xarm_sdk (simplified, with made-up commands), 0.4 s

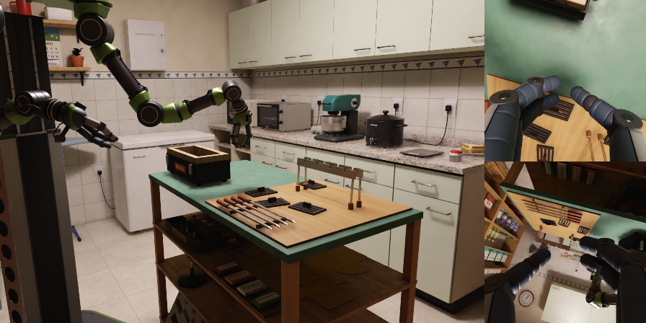R 437 -81 289, 54 59 -60, -84 41 -34, 34, tips 0 -26 146, 12 25 147, -12 25 147. L 543 543 186, -4 -11 -99, 35 93 -11, 12, tips 0 15 145, 12 -14 146, -12 -14 146. Base. Camera 1296 -867 440, -46 87 -20, 88 47 -2
right.set_servo_cartesian([437.3, -81.2, 289.2, -150.2, 46.2, -93.6])
right.set_gripper_position(227)
right.move_thumb(0.0, -25.9, 145.6)
right.move_index(11.5, 24.9, 146.5)
right.move_middle(-11.5, 24.9, 146.6)
left.set_servo_cartesian([543.3, 542.8, 186.0, -173.6, 0.2, 159.7])
left.set_gripper_position(79)
left.move_thumb(0.0, 15.0, 144.9)
left.move_index(11.5, -13.9, 146.2)
left.move_middle(-11.5, -13.8, 146.5)
base.move(0.0, 0.0, 0.0)

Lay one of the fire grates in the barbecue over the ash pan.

right.set_servo_cartesian([439.1, -82.4, 288.4, -150.3, 46.3, -93.7])
right.move_thumb(0.0, -25.9, 145.5)
right.move_index(11.5, 25.0, 146.5)
right.move_middle(-11.5, 24.8, 146.9)
left.set_servo_cartesian([544.9, 541.7, 185.7, -173.7, 0.1, 159.7])
left.set_gripper_position(80)
left.move_thumb(0.0, 14.5, 144.8)
left.move_index(11.5, -14.1, 146.2)
left.move_middle(-11.5, -13.9, 146.4)
base.move(104.2, -59.0, 0.1)
